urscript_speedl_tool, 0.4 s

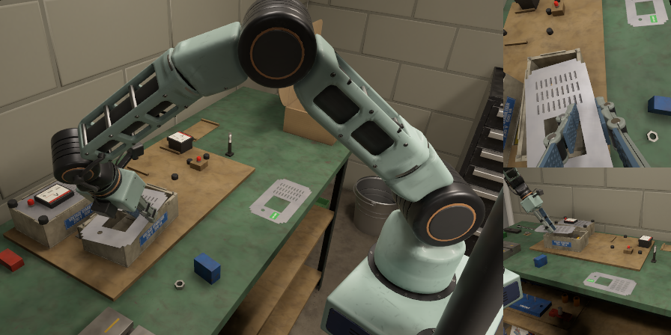R -206 559 681, 16 82 55, 96 0 -28, 28. Base. Camera 691, 3 53 84, 100 -5 0

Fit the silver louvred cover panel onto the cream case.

speedl(in_tool([0.049, -0.036, 0.041, -0.18, 0.01, 0.12]), a=5)
rq_move(255)
set_base([0.000, 0.000, 0.000])
